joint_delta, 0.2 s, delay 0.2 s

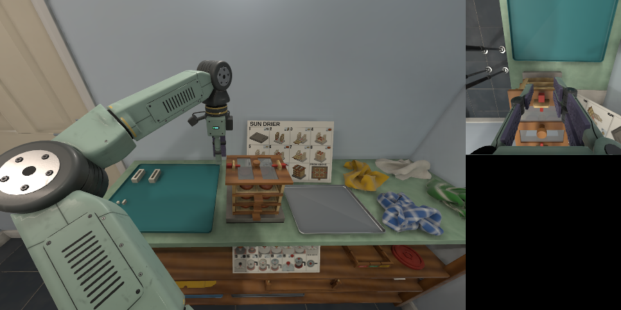R joints -58 117 71 94 61 105 -133, 690 36 249, 0 0 -100, 100 -2 0, 36. Torso joints 612. Base. Camera 245 -2 541, 84 -2 -55, -2 -100 0

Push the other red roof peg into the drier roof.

R364490398653439507449524 T499 B500500500
